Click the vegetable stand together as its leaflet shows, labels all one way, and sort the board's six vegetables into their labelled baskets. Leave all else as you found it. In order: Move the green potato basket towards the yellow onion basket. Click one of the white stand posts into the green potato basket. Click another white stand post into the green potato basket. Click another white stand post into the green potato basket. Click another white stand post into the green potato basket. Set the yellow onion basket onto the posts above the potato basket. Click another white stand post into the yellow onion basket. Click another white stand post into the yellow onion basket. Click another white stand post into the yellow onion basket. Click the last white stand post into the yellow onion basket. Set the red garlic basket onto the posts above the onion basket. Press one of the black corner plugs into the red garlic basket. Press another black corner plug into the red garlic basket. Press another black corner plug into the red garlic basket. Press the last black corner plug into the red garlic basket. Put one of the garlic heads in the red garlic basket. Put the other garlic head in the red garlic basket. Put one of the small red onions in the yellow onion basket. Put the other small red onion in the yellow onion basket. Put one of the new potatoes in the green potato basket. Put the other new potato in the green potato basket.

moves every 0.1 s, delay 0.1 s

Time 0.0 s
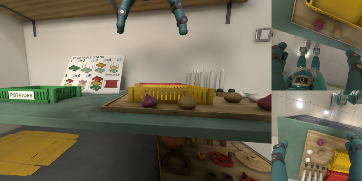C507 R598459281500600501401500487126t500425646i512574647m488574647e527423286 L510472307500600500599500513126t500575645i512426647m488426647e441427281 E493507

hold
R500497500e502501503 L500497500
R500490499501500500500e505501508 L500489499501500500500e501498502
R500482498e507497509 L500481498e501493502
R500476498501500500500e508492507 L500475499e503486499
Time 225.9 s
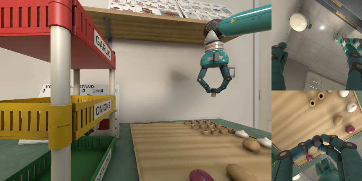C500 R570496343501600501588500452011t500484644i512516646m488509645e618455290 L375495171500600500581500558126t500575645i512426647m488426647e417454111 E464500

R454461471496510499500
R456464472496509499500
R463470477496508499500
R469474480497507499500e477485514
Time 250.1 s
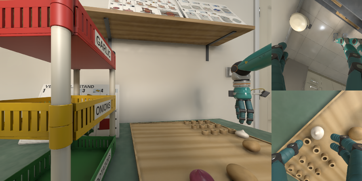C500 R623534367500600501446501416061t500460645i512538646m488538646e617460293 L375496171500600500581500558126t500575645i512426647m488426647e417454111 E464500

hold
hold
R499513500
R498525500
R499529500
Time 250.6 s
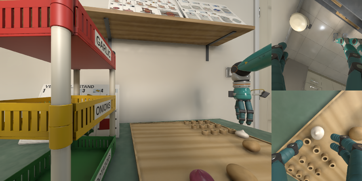C500 R623538367500600500446501416061t500460645i512538646m488538646e615460295 L375496171500600500581500558126t500575645i512426647m488426647e417454111 E464500

R500527500
R500525500e495505508
R500522500e497507506
R501513499
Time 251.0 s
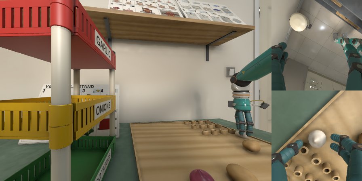C500 R622550367500600500446500416061t500460645i512538646m488538646e613462299 L375495171500600500581500558126t500575645i512426647m488426647e417454111 E464500

R500504500
hold
hold
Rt500504500i500496500m500496500
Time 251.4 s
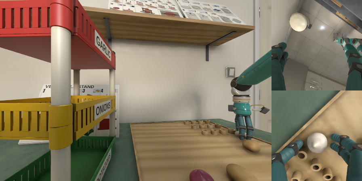C500 R622553367500600500446500416061t500460645i512538646m488538646e612462299 L375496171500600500581500558126t500575645i512426647m488426647e417454111 E464500

Rt500505500i500495500m500495500
Ri500495500
Rt500505500i500495500m500495500
Ri500495500m500495500
Rt500504500i500495500m500495500
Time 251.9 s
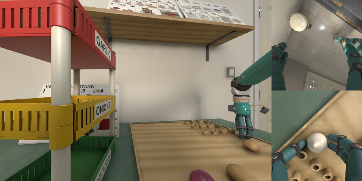C500 R622553367500600500446500416047t500467645i512531647m488531646e612462299 L375496171500600500581500558126t500575645i512426647m488426647e417454111 E464500

Rt500504500i500495500m500495500
Rt500504500i500495500m500495500
Rt500504500i500495500m500495500
Rt500499500i500499500m500495500
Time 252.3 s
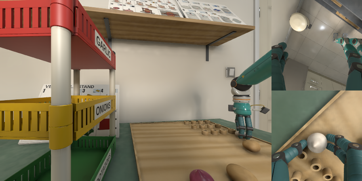C500 R622553367500600500446500416040t500469645i512527647m488525647e612462299 L375496171500600500581500558126t500575645i512426647m488426647e417454111 E464500

Rm500495500
Rt500505499i500495499m500497499
Rt500518495i500487496m500491497
Rt500527491i500481494m500484494
R499497499t500523492m500485495
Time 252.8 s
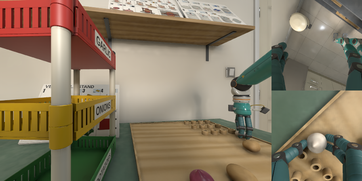C500 R622553367500600500446500416035t500473645i512525646m488523646e612462299 L375496171500600500581500558126t500575645i512426647m488426647e417454111 E464500

R492486497t500523492i500481494m500484495
R483473494t500523492i500480494m500484495
R470465489m500483495
R460462485t500525490i500479493m500482494
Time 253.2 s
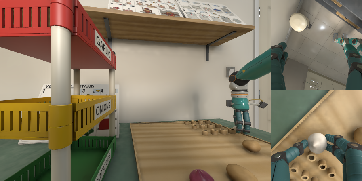C500 R615542364500600500446500416033t500473645i512525646m488522646e618459292 L375496171500600500581500558126t500575645i512426647m488426647e417454111 E464500

R455460484t500527489i500477492m500481493
R454460483
R454461483
R454461483
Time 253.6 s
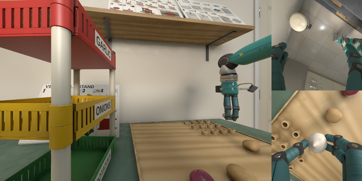C500 R593523355501600501447501415033t500474645i512525646m488522645e622458286 L375496171500600500581500558126t500575645i512426647m488426647e417454111 E464500

R453460483
R454460483
R454460483
R453461483
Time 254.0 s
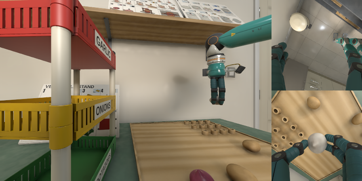C500 R575507348501600501447501415033t500474645i512525646m488522645e620456288 L375496171500600500581500558126t500575645i512426647m488426647e417454111 E464500

R454461483
R454460483500500501500
R454460483
R454461483
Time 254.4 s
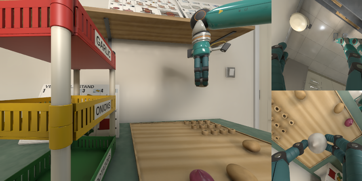C500 R555489340500600501447501415033t500474645i512525646m488522645e612453296 L375496171500600500581500558126t500575645i512426647m488426647e417454111 E464500

R454461484e469482520
R454460484e467479518
R455459483e464478516
R455461482499501500500e461477514
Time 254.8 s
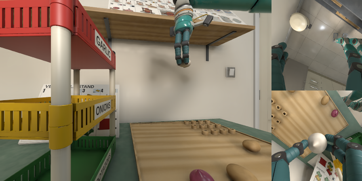C500 R533470332501600500447501415033t500474645i512525646m488522645e598445304 L375496171500600500581500558126t500575645i512426647m488426647e417454111 E464500

R453462482e458476511
R451465482e456473506
R448472481e456470499
R446478479e456470494
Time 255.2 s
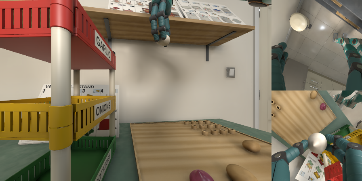C500 R514457324501600500446500416033t500474645i512525646m488522645e579433306 L375496171500600500581500558126t500575645i512426647m488426647e417454111 E464500

R444487478e454477495
R442493478
R441498478
R441500478
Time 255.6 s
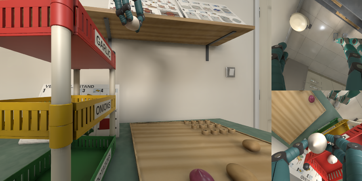C500 R486453313501600500446500416033t500474645i512525646m488522645e557424304 L375495171500600500581500558126t500575645i512426647m488426647e417454111 E464500

R441501478501500501500
R442502477
R445510478
R452520481
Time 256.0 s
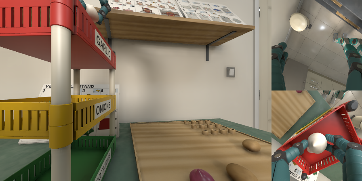C500 R461456303501600500446501416033t500474645i512525646m488522645e534423299 L375495171500600500581500558126t500575645i512426647m488426647e417454111 E464500

R472531489
R491537497e501508508
R501535501
R502528501
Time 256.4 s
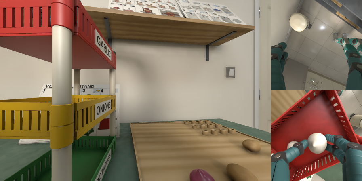C500 R457471301501600500446501416033t500474645i512525646m488522645e530427301 L375495171500600500581500558126t500575645i512426647m488426647e417454111 E464500

R500521500
R499515500
R500507500
R501502500
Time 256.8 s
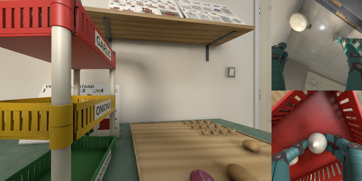C500 R457476301500600500446500416033t500474644i512525646m488522645e531429303 L375496171500600500581500558126t500575645i512426647m488426647e417454111 E464500

hold
Rm500482495
Rt500521493i500483495m500486496
Rt500507498i500494499m500495499
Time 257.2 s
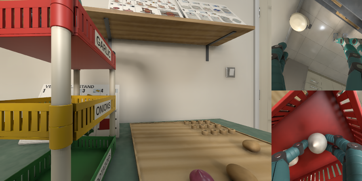C500 R457476301500600500446500416033t500474644i512525646m488522646e531429303 L375496171500600500581500558126t500575645i512426647m488426647e417454111 E464500

Rt500499500i500501500m500501500
Rt500498500i500502500m500502500
Rt500497500i500503500m500503500
Rt500497500i500503500m500503500
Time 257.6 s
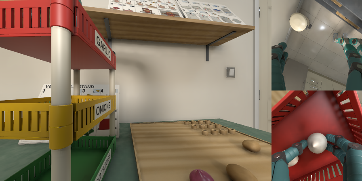C500 R457476301501600500446500416039t500470645i512528646m488525646e531429303 L375496171500600500581500558126t500575645i512426647m488426647e417454111 E464500

Rt500488500i500512500m500515500
Rt500490500i500514500m500513500
Ri500510500
Ri500504500
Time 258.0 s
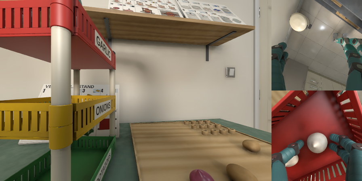C500 R457476301500600500446500416061t500460645i512540646m488537646e531429303 L375496171500600500581500558126t500575645i512426647m488426647e417454111 E464500

Ri500499500
Rt500500501
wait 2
R500497500
R500483500
R501468501
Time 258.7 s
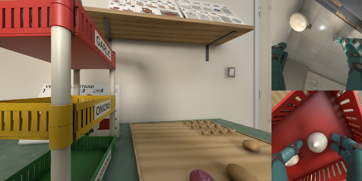C500 R457473301500600500446500416062t500460646i512539646m488538646e531428302 L375496171500600500581500558126t500575645i512426647m488426647e417454111 E464500

R508461505
R519464511
R535478522
R549492531
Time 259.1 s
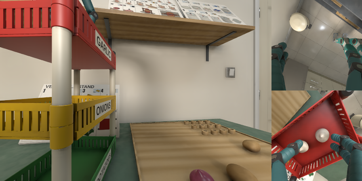C500 R468459308500600500446500416062t500460646i512539646m488538646e537424301 L375496171500600500581500558126t500575645i512426647m488426647e417454111 E464500

R556499535
R557502535
R554510533
R550520530e547514508
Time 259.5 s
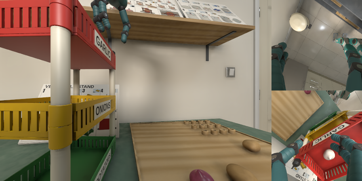C500 R492462323500600500446500416062t500460646i512539646m488538646e558429308 L375496171500600500581500558126t500575645i512426647m488426647e417454111 E464500

R541536525e542517507
R531550519499499500500
R523558514
R519560512
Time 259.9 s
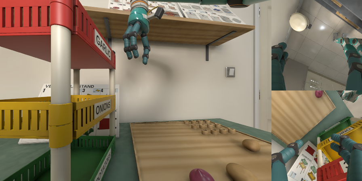C500 R504480331500600500447499415062t500460646i512539646m488538646e575437311 L375495171500600500581500558126t500575645i512426647m488426647e417454111 E464500

R518562511
R518561510
R519561510e516517502
R518561511
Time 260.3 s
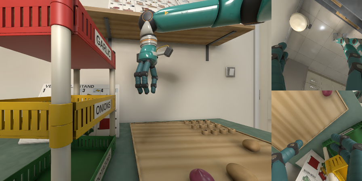C500 R513511336500600500446500416062t500460646i512539646m488538646e583447313 L375495171500600500581500558126t500575645i512426647m488426647e417454111 E464500

R517558510
R516554509
R513541507
R509529505
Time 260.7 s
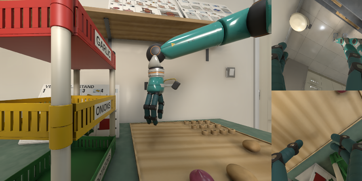C500 R518530340500600499446499416062t500460646i512539646m488538646e587454314 L375496171500600500581500558126t500575645i512426647m488426647e417454111 E464500

R505515503
hold
hold
hold
B497502499
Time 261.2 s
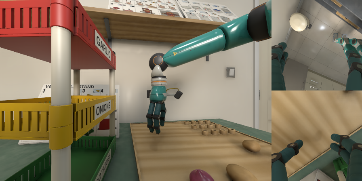C500 R519534341499600500446499416062t500460646i512539646m488538646e587456314 L375496171500600500581500558126t500575645i512426647m488426647e417454111 E464500

B488508494
B475517488
B463524482
B456529479
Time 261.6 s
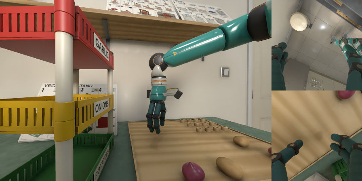C500 R519534341500600499446499416062t500460646i512539646m488538646e587455313 L375495171500600500581500558126t500575645i512426647m488426647e417454110 E464500

B454531478
B456529479
B464524483
B475516488
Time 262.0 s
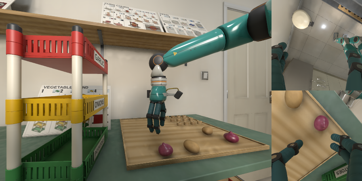C500 R519534341499600500446500416062t500460646i512539646m488538646e587456315 L375496171500600500581500558126t500575645i512426647m488426647e417454112 E464500

B488508494
hold
hold
hold
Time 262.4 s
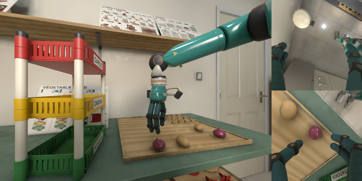C500 R519534341499600500446499416062t500460646i512539646m488538646e587456314 L375496171500600500581500558126t500575645i512426647m488426647e417454111 E464500

hold
hold
hold
hold
